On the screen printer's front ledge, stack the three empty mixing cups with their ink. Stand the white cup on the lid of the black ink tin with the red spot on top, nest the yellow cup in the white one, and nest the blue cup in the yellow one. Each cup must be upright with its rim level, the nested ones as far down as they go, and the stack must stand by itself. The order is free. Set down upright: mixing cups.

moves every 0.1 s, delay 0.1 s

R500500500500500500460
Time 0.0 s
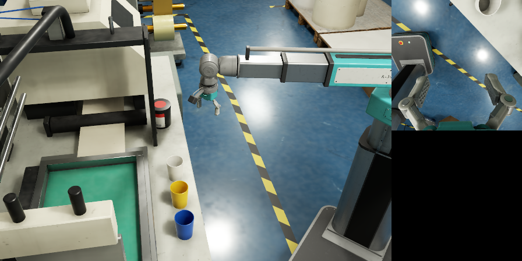C539 R514721553500600499419500559070e539672552

R499500500499501501460
R497500501498503503460
R495499502496506506462
R494499503495508509500
R492497504494509511500
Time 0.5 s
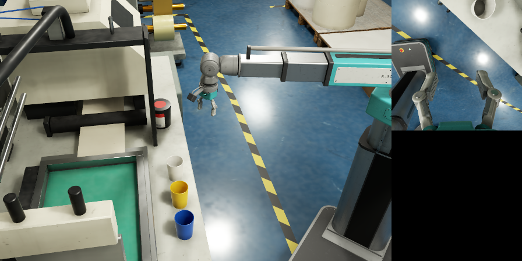C539 R512721553494600495423498564046e540672554

R491496504493510512500
R490495504493511512500
R490494504493511512500
R491492504493511512500
R491491504493511513500
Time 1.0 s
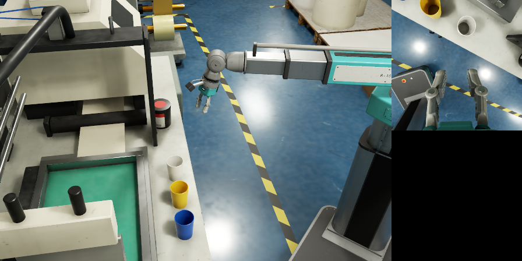C539 R507718555471595486438492578028e546672560

R491490504493510513500
R490489504493510512500
R490488504492511512500
R490487504492511513500
R491486504493511513500
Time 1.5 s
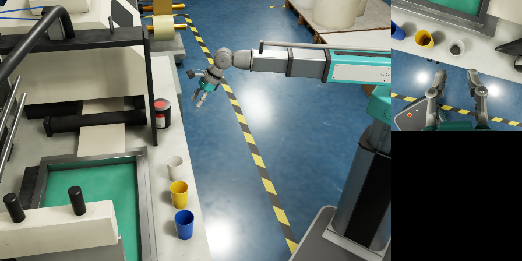C539 R502713557447583482457492590028e552672563

R491485504493511512500
R490485504493511512500
R490484504493511512500
R491483504493510512500
R492484504494509512500
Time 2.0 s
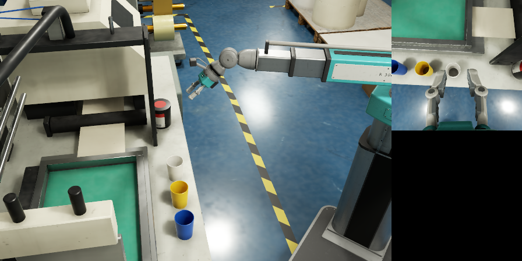C539 R496705560427567485478497597028e557672564

R493486503495508510500
R495489502496506507500
R497494501497504504500
R499497501
hold
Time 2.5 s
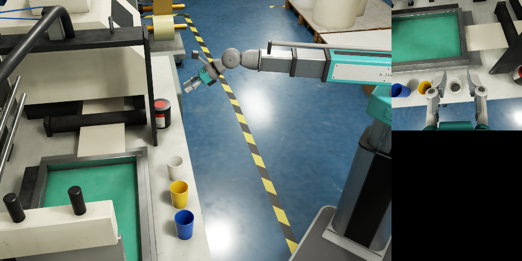C539 R494699561418556489489503599028e559672564

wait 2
R500501500
R500504500e500504500
R500508500e500509500
R500512500e500513500
R500515500e500516500
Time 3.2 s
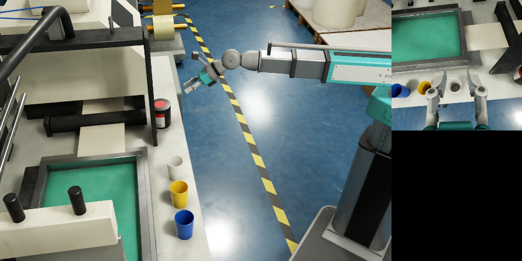C539 R494701561418556489489503599028e559674564

R500519500e500519500
R500523500e499521500
R500527500e498522499
R500528500e498522499
R500527500e499522499
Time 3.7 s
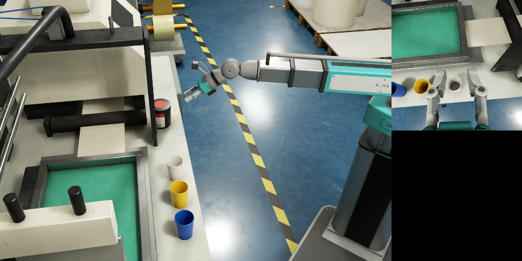C539 R494712561418557489489503599028e559684564

R500526500500500502500e499522500
R500525500e500522500
R500526500e499522500
R500526500e499522500
R500526500e499522500
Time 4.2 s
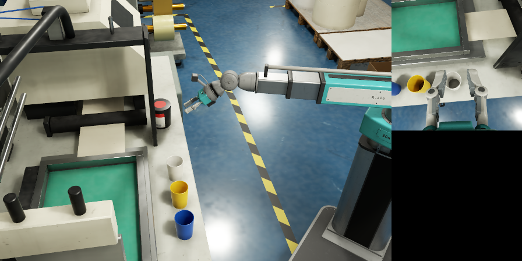C539 R494724561419557490489503599028e559697564

R500526500e500522500
R500526500e500522500
R500526500e500522500
R500526500e500522500
R500527500e500522500
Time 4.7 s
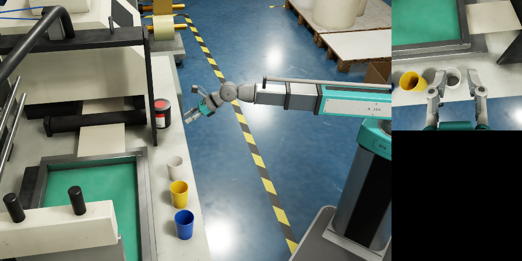C539 R494737561419557490489503599028e559709564

R500527500e500522500
R500526500e500522500
R500526500e500522500
R500526500e500522500
R500525500e500522500
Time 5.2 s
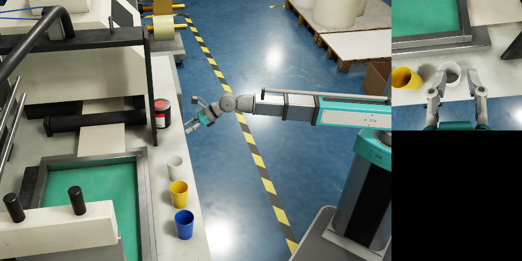C539 R494750561419557490489503599028e559722564

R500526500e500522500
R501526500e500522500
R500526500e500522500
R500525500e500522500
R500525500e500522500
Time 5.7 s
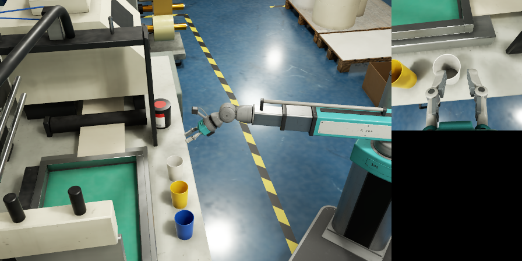C539 R494762561419557490489503599028e559734564

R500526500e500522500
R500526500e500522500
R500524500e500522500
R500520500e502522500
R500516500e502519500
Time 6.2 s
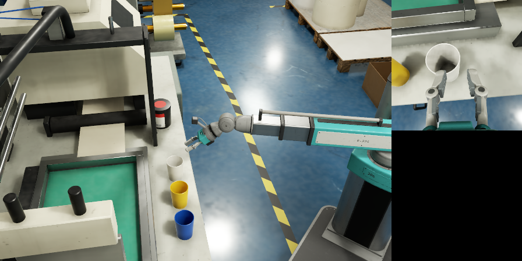C539 R494774561418557490489503599028e559747564

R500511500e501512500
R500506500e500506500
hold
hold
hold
